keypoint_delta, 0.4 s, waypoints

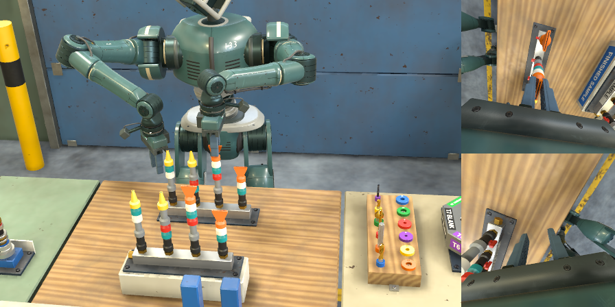R -286 1072 1753, -1 100 1, -46 -1 89, 36. L -95 950 1625, -1 100 -1, -16 -1 -99, 11. Base. Camera 1179, -3 51 86, 100 6 0

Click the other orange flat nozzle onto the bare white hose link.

R500500498500500501500500501 L500498499502500506501500497 B500500500
